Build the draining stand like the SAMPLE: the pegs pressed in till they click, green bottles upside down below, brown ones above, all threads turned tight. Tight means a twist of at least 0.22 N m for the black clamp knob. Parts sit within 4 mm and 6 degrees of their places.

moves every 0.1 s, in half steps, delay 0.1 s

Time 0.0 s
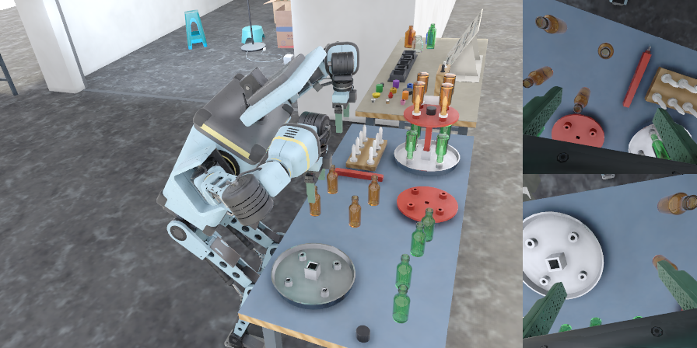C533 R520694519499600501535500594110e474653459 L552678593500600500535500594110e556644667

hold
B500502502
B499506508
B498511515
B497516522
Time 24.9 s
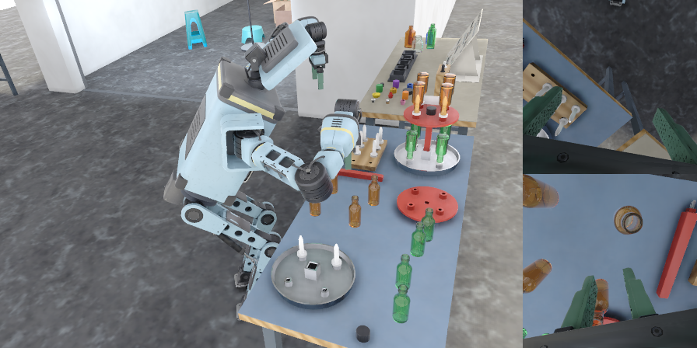C533 R555715583500600500506500600032e521683518 L540678690500600501490499599110e511644758

R557502594500484498500e570476577
R558502592502484499500e564490582
R558504592502486500500e559496587
R558502592500486498500e553494593
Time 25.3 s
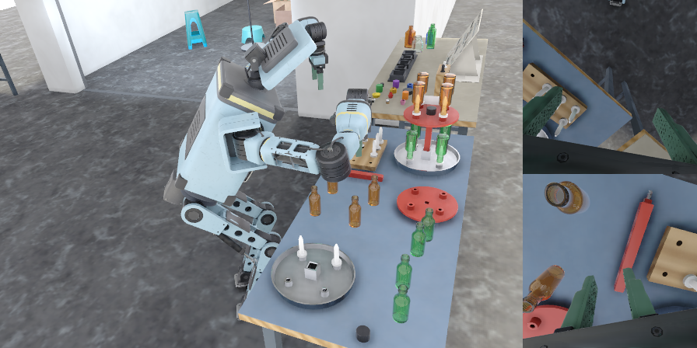C533 R568715604500600500495500600032e537679536 L540678690500600501490499599110e511644758

R557504594500484498500e547494596
R556506592500484500500
R555508588500486500500
R552512581502486499500
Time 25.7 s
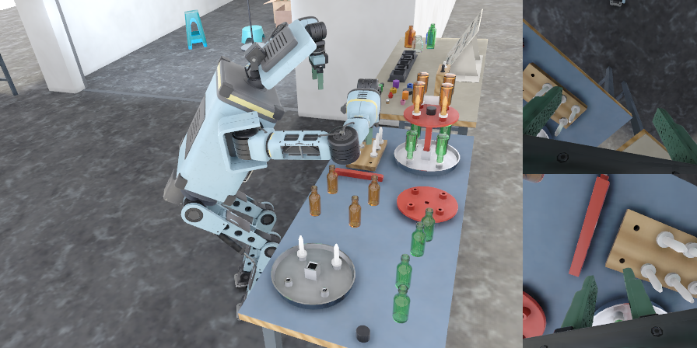C533 R580716624499600499483501599032e547677557 L540678690500600501490499599110e511643758

R543518568502486499500
R534522554500490498500
R520516529500494498500
R506506508
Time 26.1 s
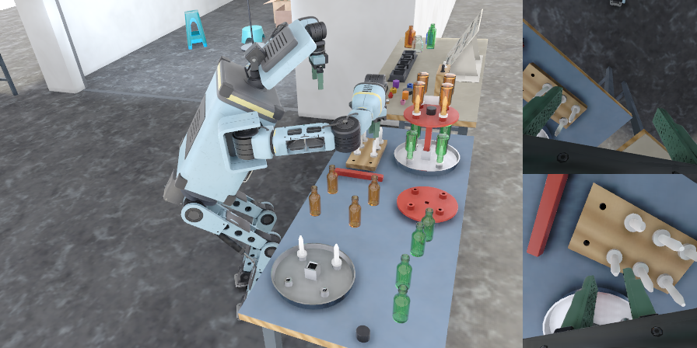C533 R590719640500600500474500597032e551678575 L540678690500600501490499599110e511643758

hold
hold
hold
hold
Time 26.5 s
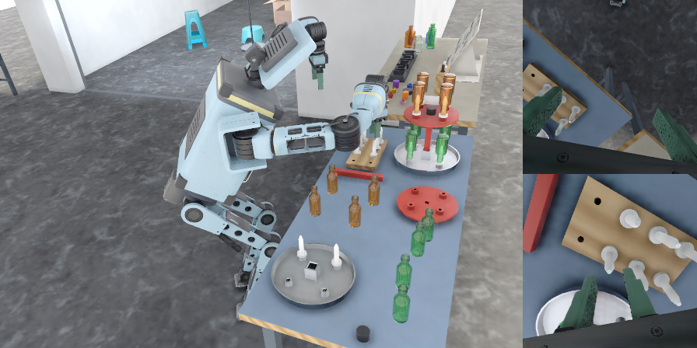C533 R591720641500600500473500596032e551678576 L540678690500600501490499599110e511643758

R500528500
R500558498
R500570498e500530492
R502564500
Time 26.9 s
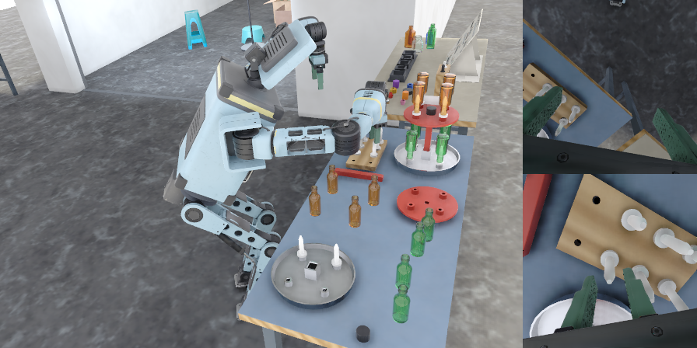C533 R591728640500600500473500596032e551682575 L540678690500600501490499599110e511643758

R500558500
R500544500
R500526498
hold
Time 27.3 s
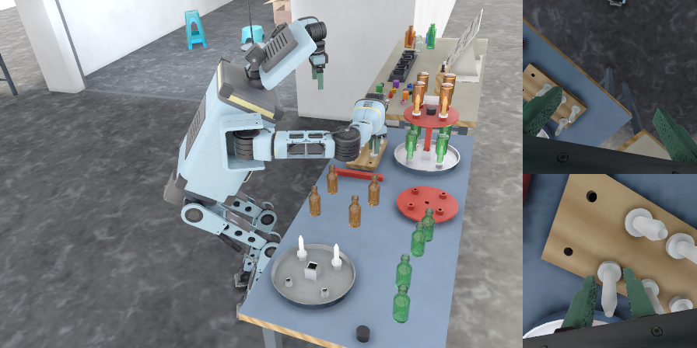C533 R590740640500600500473500596032e551688574 L540678690500600501490500599110e511644758

R500500500
R500500500500500500467
hold
R500500500
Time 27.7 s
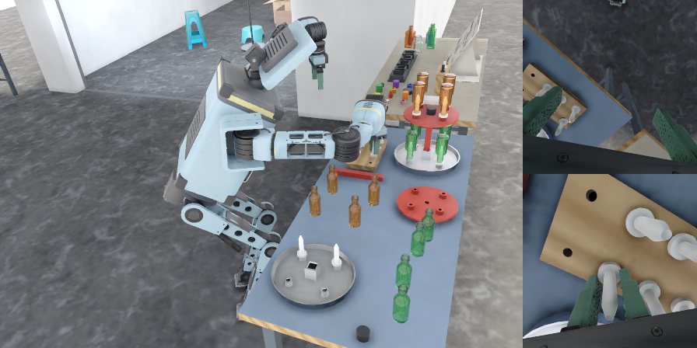C533 R591740640500600500473500596013e551688574 L540678690500600501490499599110e511644758

hold
R500494500
R500466500
R500440500
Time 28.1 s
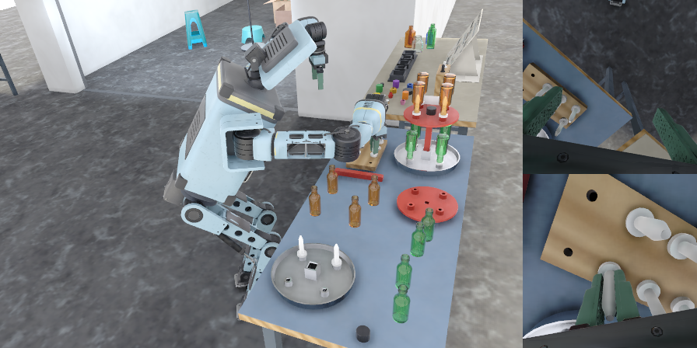C533 R591739640500600500473500596013e551688574 L540678690500600501490499599110e511644758

R498456501
R500484500
hold
R500500500
